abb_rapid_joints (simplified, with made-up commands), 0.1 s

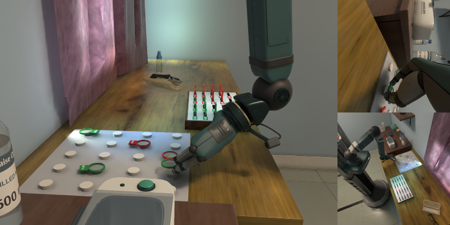R joints -47 65 124 -65 -57, 399 339 33, 69 1 -72, 1 100 3, 8, tips 15 31 124, 16 63 125, 6 44 69. Torso joints 714. Base. Camera 85 833 354, 54 -77 -33, -82 -58 0
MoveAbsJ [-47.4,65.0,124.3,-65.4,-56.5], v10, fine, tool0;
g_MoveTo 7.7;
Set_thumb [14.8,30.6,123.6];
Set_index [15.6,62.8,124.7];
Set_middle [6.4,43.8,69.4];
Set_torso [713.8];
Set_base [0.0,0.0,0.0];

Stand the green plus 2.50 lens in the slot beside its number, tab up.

MoveAbsJ [-46.1,55.3,130.8,-62.2,-53.5], v400, fine, tool0;
g_MoveTo 0.0;
Set_thumb [15.4,40.1,120.9];
Set_index [16.3,55.1,122.4];
Set_middle [6.3,43.7,67.5];
